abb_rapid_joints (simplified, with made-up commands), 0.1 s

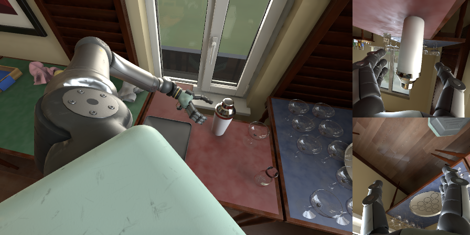R joints -11 122 0 102 -70 28 20, 424 -540 1082, 0 0 -100, 0 100 0, 126, tips 0 -75 145, 23 74 147, 0 74 147, -23 74 147. L joints 58 73 -110 77 20 52 -23, 522 365 865, 42 -85 -32, 89 46 -4, 108, tips 0 64 145, 23 -62 147, 0 -62 146, -23 -62 147. Torso joints 765. Base. Head 52 53. Camera 100 58 1483, 37 47 -80, 79 -62 0
T_ROB_R: MoveAbsJ [-11.0,122.2,-0.5,102.3,-69.7,28.0,20.5], v10, fine, tool0;
T_ROB_R: g_MoveTo 126.1;
T_ROB_R: Set_thumb [0.0,-75.3,145.1];
T_ROB_R: Set_index [23.0,73.6,146.7];
T_ROB_R: Set_middle [0.0,73.6,146.7];
T_ROB_R: Set_ring [-23.0,73.6,146.7];
T_ROB_L: MoveAbsJ [57.8,72.6,-109.9,77.4,20.4,52.4,-22.9], v10, fine, tool0;
T_ROB_L: g_MoveTo 107.7;
T_ROB_L: Set_thumb [0.0,63.6,145.0];
T_ROB_L: Set_index [23.0,-62.1,146.6];
T_ROB_L: Set_middle [0.0,-61.8,146.5];
T_ROB_L: Set_ring [-23.0,-62.3,146.7];
Set_torso [765.1];
Set_base [0.0,0.0,0.0];
Set_head [51.9,53.2];

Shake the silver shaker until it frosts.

T_ROB_L: MoveAbsJ [61.6,77.6,-110.4,80.2,16.8,55.2,-23.9], v300, fine, tool0;
T_ROB_L: Set_thumb [0.0,64.0,145.0];
T_ROB_L: Set_index [23.0,-61.9,147.0];
T_ROB_L: Set_middle [0.0,-61.5,146.4];
T_ROB_L: Set_ring [-23.0,-62.2,146.8];
Set_base [0.1,0.0,0.0];
